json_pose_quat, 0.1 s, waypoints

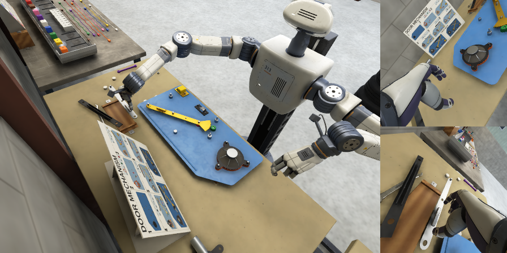R 676 -445 44, 0 0 -100, 0 -100 0, 49, tips 15 3 125, 15 90 125, 7 44 74, -10 40 66, -22 39 60. L 420 300 161, 0 0 -100, -91 42 0, 60, tips 15 -9 125, 24 -85 125, 6 -84 125, -10 -40 66, -22 -39 59. Base. Camera 944 347 826, -43 -47 -77, -78 62 6
{"right": {"position": [0.676, -0.445, 0.044], "rotation": [0.002, -1.000, 0.001, 0.001], "gripper": 0.049, "thumb": [0.015, 0.003, 0.125], "index": [0.015, 0.090, 0.125], "middle": [0.007, 0.044, 0.074], "ring": [-0.010, 0.040, 0.066], "little": [-0.022, 0.039, 0.060]}, "left": {"position": [0.420, 0.300, 0.161], "rotation": [0.002, 0.536, -0.844, 0.002], "gripper": 0.060, "thumb": [0.015, -0.009, 0.125], "index": [0.024, -0.085, 0.125], "middle": [0.006, -0.084, 0.125], "ring": [-0.010, -0.040, 0.066], "little": [-0.022, -0.039, 0.059]}, "base": [0.000, 0.000, 0.000]}

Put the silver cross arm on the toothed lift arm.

{"right": {"position": [0.676, -0.445, 0.036], "ring": [-0.010, 0.040, 0.065], "little": [-0.021, 0.039, 0.059]}, "left": {"rotation": [0.003, 0.535, -0.845, 0.004], "little": [-0.021, -0.039, 0.059]}}
